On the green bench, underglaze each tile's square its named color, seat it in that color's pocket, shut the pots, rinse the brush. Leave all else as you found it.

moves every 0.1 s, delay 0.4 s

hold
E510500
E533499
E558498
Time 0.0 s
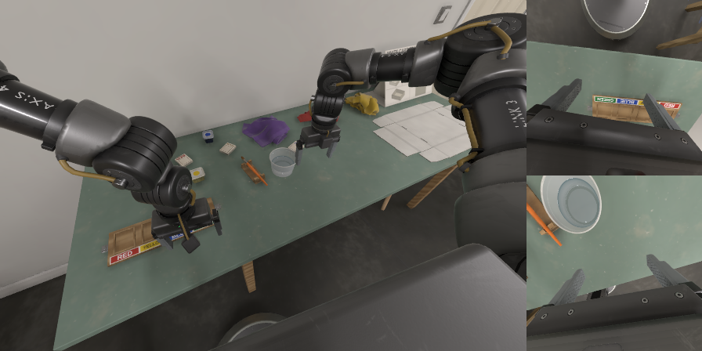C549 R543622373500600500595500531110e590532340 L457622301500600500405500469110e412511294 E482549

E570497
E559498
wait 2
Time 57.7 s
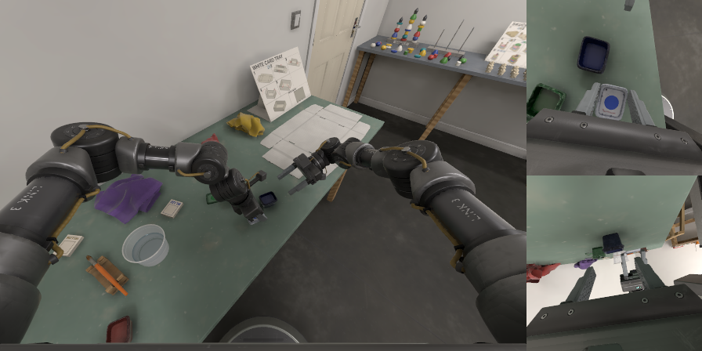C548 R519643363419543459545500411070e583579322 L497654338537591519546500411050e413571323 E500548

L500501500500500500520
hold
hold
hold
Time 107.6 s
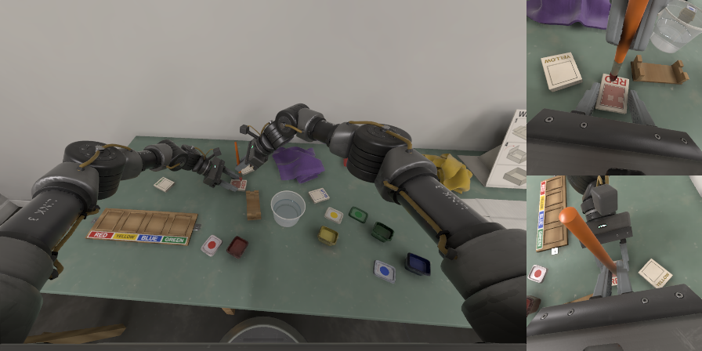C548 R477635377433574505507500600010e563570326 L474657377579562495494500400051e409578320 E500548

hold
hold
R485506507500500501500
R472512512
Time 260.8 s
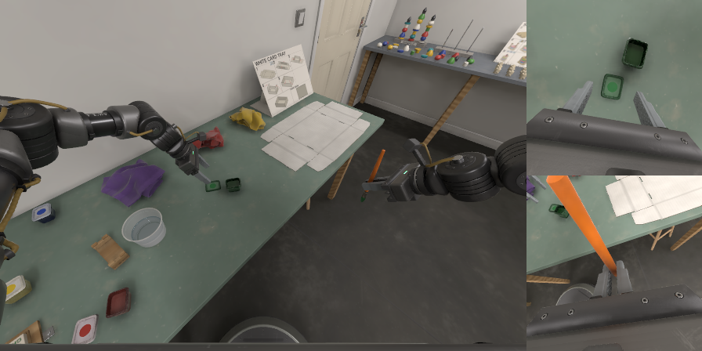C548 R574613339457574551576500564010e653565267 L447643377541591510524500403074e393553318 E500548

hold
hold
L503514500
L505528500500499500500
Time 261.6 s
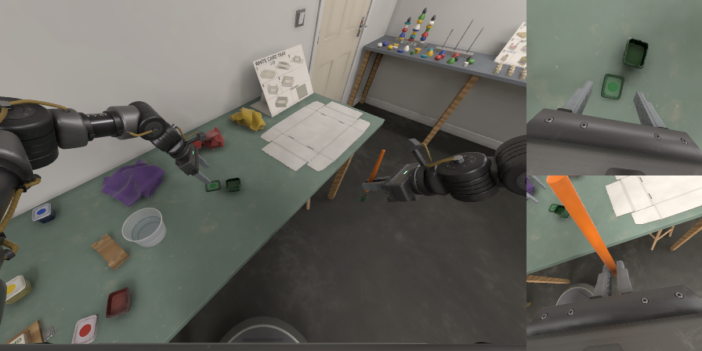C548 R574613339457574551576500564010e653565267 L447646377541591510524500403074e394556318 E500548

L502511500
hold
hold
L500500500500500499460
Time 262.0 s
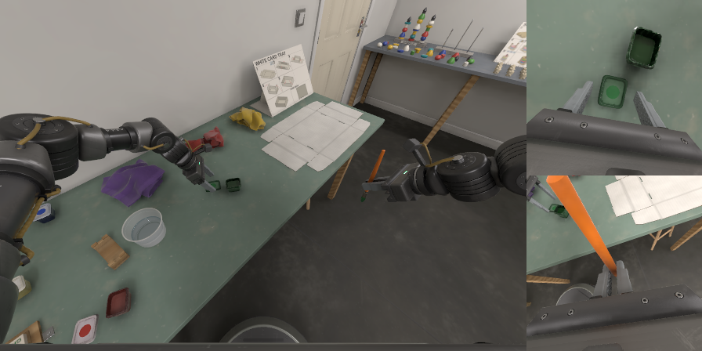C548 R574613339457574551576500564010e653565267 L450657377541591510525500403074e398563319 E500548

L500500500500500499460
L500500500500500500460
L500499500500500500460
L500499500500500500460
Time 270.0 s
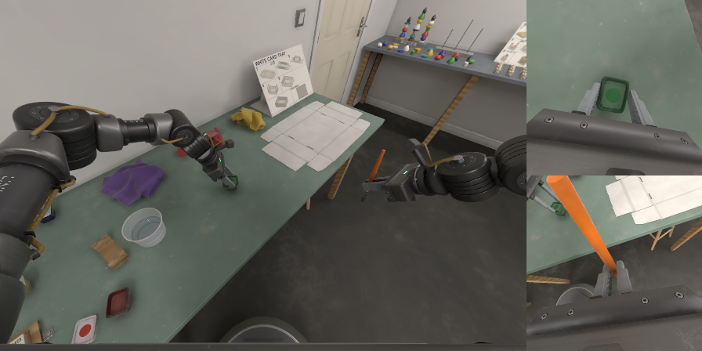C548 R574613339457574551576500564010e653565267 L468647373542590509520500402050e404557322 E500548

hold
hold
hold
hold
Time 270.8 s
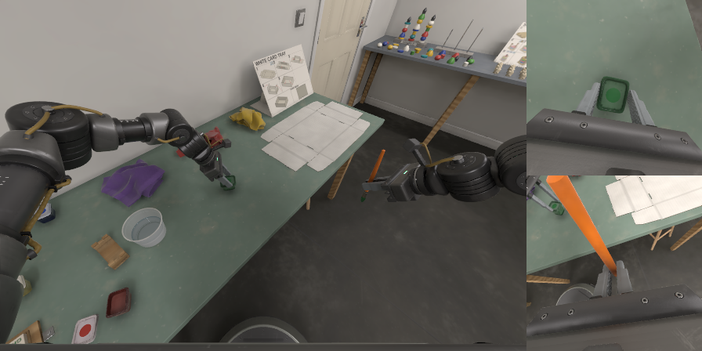C548 R574613339457574551576500564010e653565267 L467647373542590509520500402050e404557322 E500548

hold
hold
hold
hold
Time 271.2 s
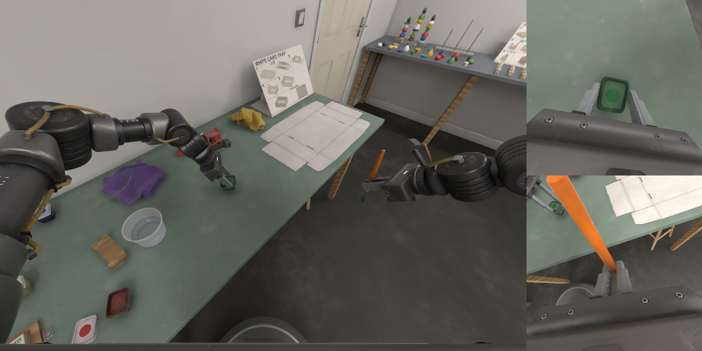C548 R574613339457574551576500564010e653565267 L467647373542590509520500402050e404557322 E500548

hold
hold
hold
hold
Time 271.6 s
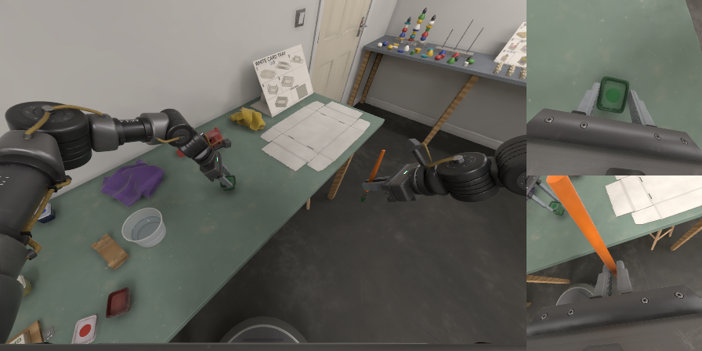C548 R574613339457574551576500564010e653565267 L467647373542590509520500402050e404557322 E500548

hold
hold
L499486499
L496473498500499500500
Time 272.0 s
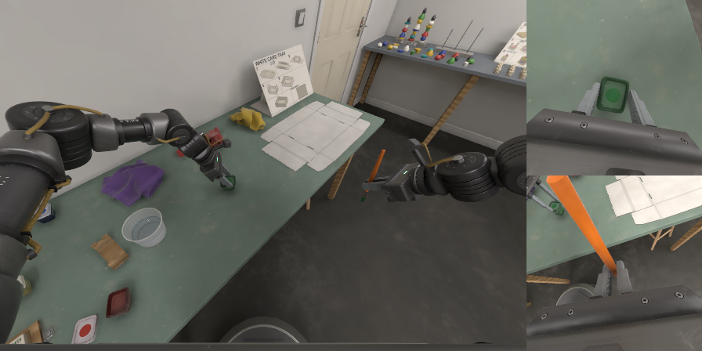C548 R574613339457574551576500564010e653565267 L467647373542590509520500402050e404557322 E500548

L484466494500497500500
L469470487499495500500
L454474482500493500500
L444477478500491500500e447482469
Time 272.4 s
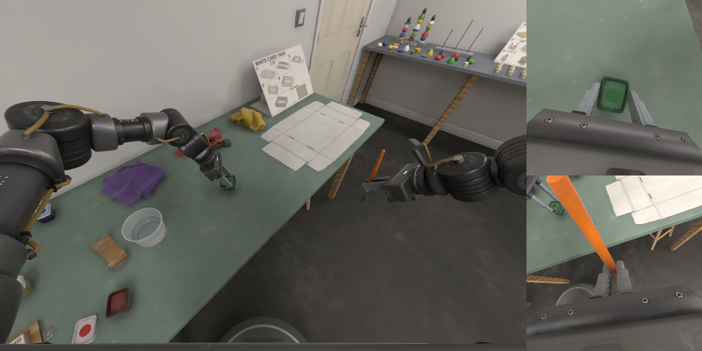C548 R574613339457574551576500564010e653565266 L467644373542590509520500402050e402554321 E500548

L439479476500491500500e447482464
L439481475499491500500
L439483475499490500500
L438485475499490500500
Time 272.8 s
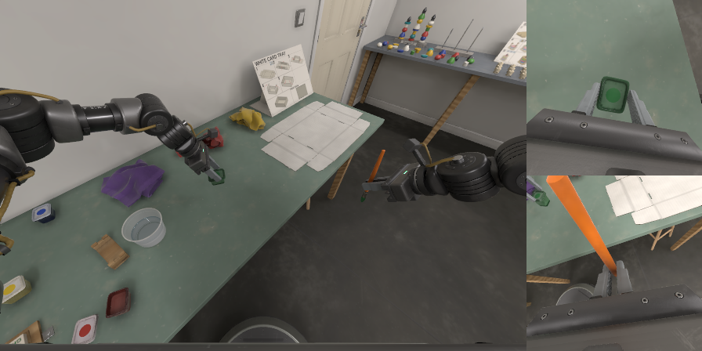C548 R574613339457574551576500565010e653565267 L453632368540591512528500404050e384546312 E500548

L438488475500490500500
L437490475500490500500
L437493474500490500500
L437495474499490500500
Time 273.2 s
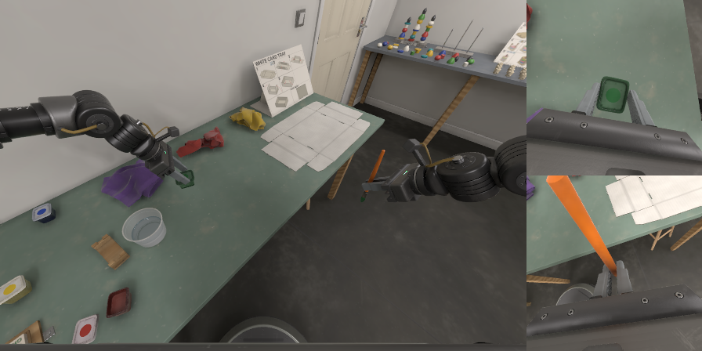C548 R574613339457574551576500565010e653565267 L428625358539590518541500409050e364542295 E500548

L437498475499490500500
L436500475499490501500e479506453
L436502475500490501500e483508455
L439503475500491501500e487510459
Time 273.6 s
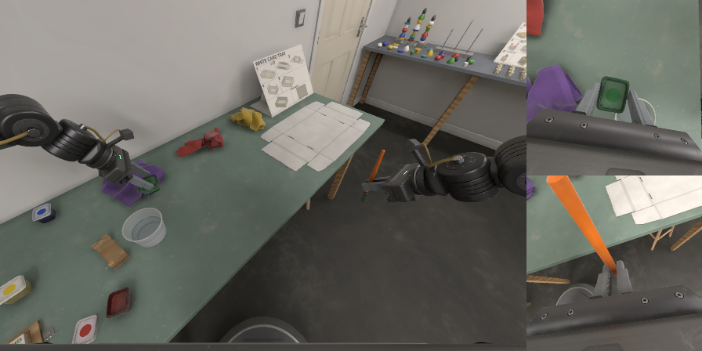C548 R574613339457574551576500565010e653566267 L403621347536590523554500416050e350544274 E500548

L447504478500492500500e491511467
L459503483500493500500e495508475
L476502491
hold
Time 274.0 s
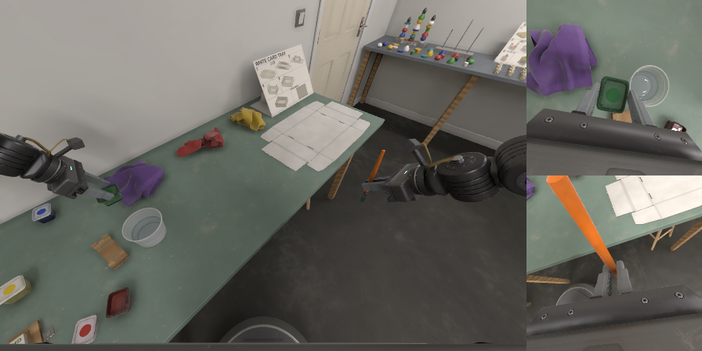C548 R574613339457574551576500564010e653566267 L377621337532591528565500424050e343548256 E500548

hold
L501499500
hold
hold
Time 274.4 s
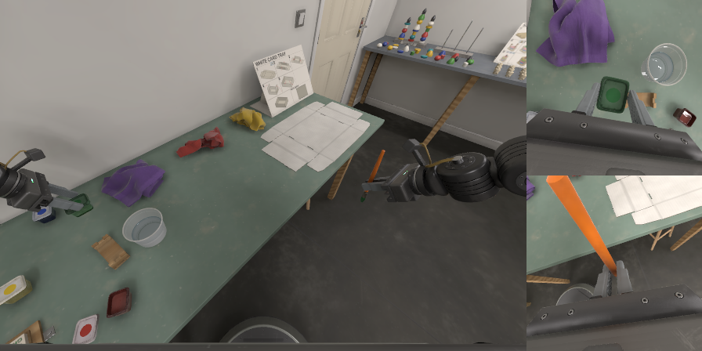C548 R574613339457574551576500564010e653566267 L363623331530590530571500429050e342550249 E500548

L500500500
hold
B500500494
B500500482
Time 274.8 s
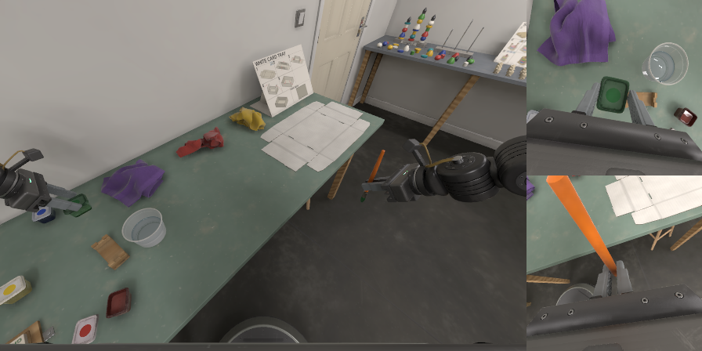C548 R574614339457574551576500564010e653566267 L363622331530591530571500429050e342550249 E500548

B500500466
R502500499 L502499501 B500500453
B500500442
L502499501 B500500434
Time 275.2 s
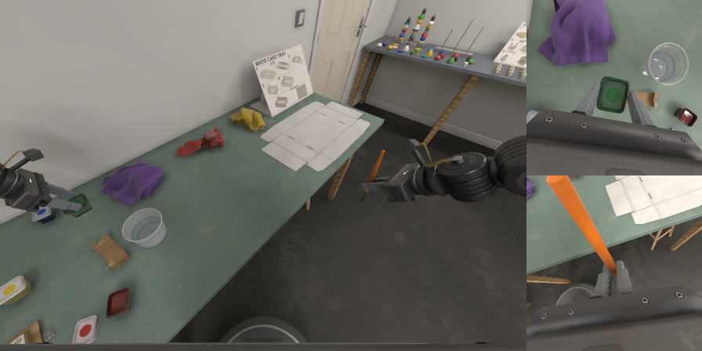C548 R574613339457574551576500564010e654566265 L363623331530590530571500429050e342550251 E500548

R501500500 B500500429
R501500499 L501500500 B500500427
B500500428
B500500432
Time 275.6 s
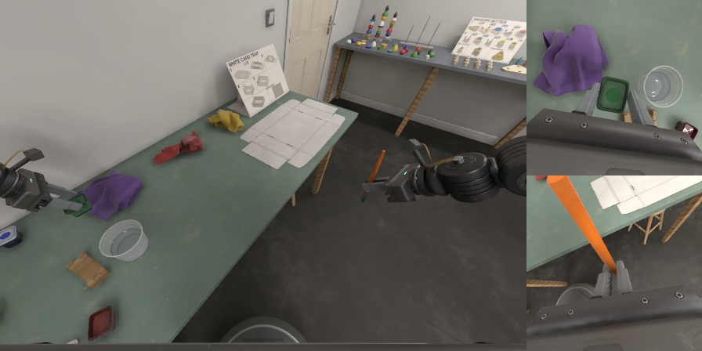C548 R574613339457574551576500564010e654565262 L363623331530591530571500429050e343550254 E500548

L500499500 B500500441
B500500452
R499499500 L498500499 B500500464
B500500478
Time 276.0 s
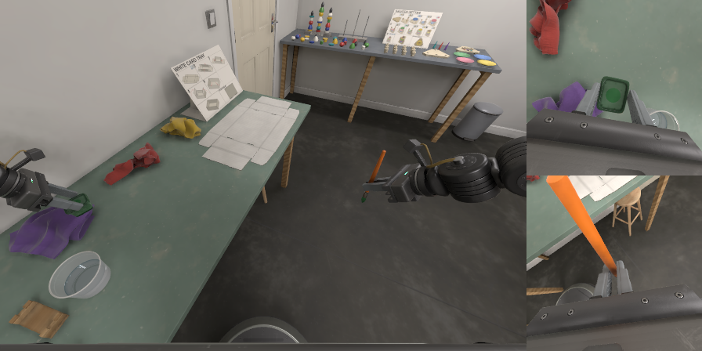C548 R574614339457574551576500564010e654565262 L363623332530591530571500429050e343549254 E500548

R498499501 B499500491
R498500501 L499500498 B493500490
L499499498 B484500479
R501499497500500500500 L500498498 B473501464
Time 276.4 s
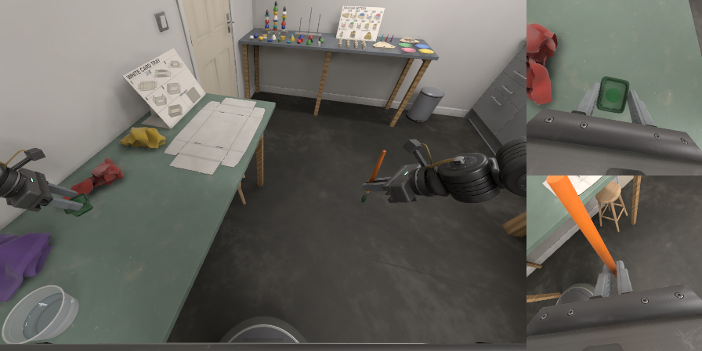C548 R574614339457574551576500564010e653565265 L363623331530591530571500429050e342549250 E500548

L502496497 B464502451
L503497498 B456502442
B451503435
R500499499 B446503429
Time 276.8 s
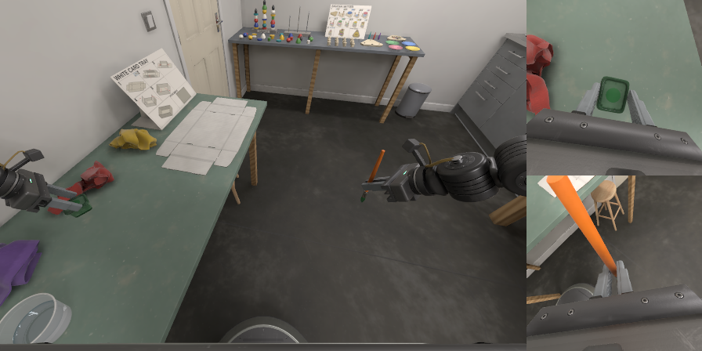C549 R574614339457574551576500565010e654565261 L363623331530591530571499429050e343550249 E500548

B445504426
L500499499 B445504427
B447504429
B451503436
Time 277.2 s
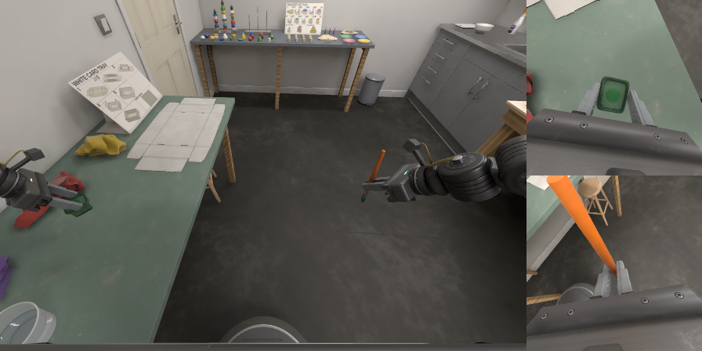C548 R574614339457574551576500565010e654565259 L363623331530591530571500429050e342549251 E500548

B457503444
L498501500 B465502455
R498501502 L498502501 B474501466
R498501502 B484501480
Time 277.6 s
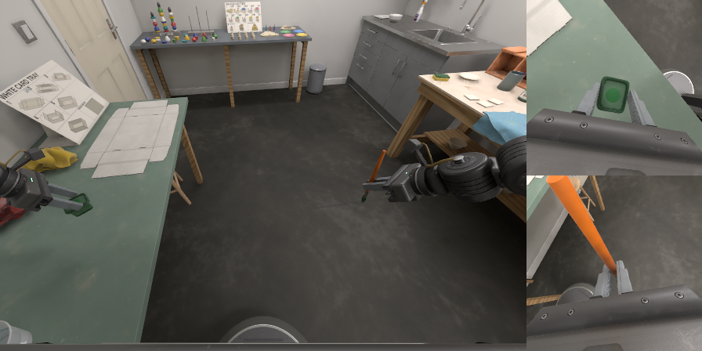C548 R574614339457574551576500565010e654565260 L363622332530591530571500429050e342549251 E500548

B493501492
R498501503 L498501501 B492501503
B482500511
B468500520
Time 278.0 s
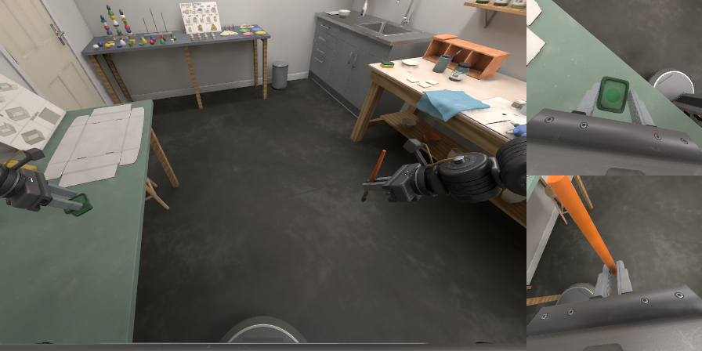C548 R574613340457574552576500565010e653566266 L363622332530590530571500429050e342550251 E500548

B456499528
R500496494 B447499534
L499499496 B441498537
B437498539
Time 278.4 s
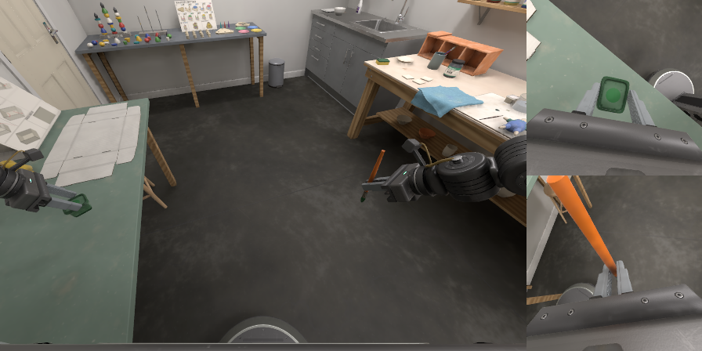C549 R574614338457575550576501565010e652565263 L363623330530591529571499429050e341549243 E500548

R500501501 B437498540
B440498538
B445498535
B451498530
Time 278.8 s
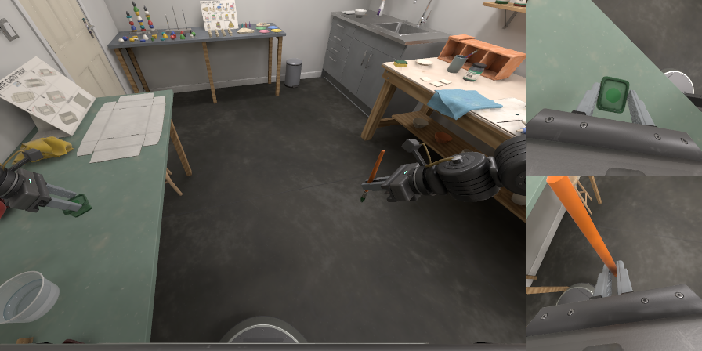C548 R574613339457574551576500565010e652566266 L363623331530591530571500429050e341550243 E500548

B462499523
L501500503 B474499516
R502502503 L502500504 B488499508
B497499505
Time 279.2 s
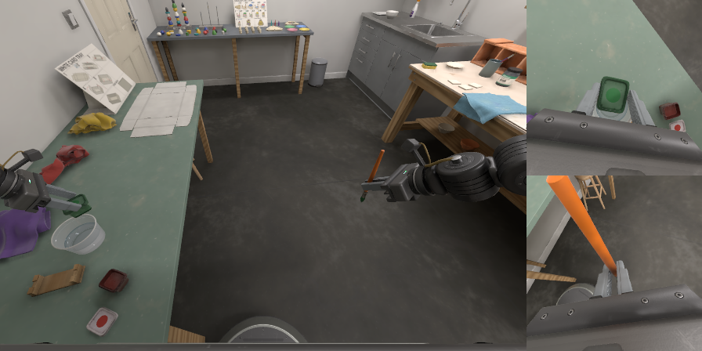C548 R574613340457574551576500564010e652566267 L363622331530590530571500429050e341550246 E500548

L501502504499500500500 B501499509
B501499521
L499500498 B500499533
R498498498 L498499496 B499499544
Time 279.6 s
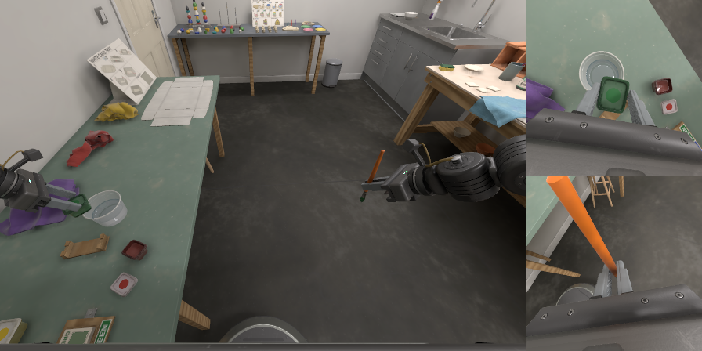C548 R574613340457574551576500564010e653566268 L363622331530590531571500429050e342550250 E500548

R498498499 B500499553
L499500500 B500499561
L499500501 B500499567
R499500500 B500499573
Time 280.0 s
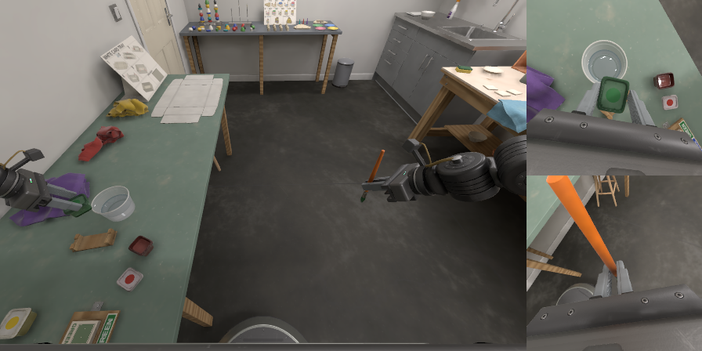C548 R574614339457574551576500565010e651566269 L363623331530591530571500429050e341550246 E500548

R499499499 L499499498500499500500 B500499576
B500499579
R500500500 B500499580
B501499579
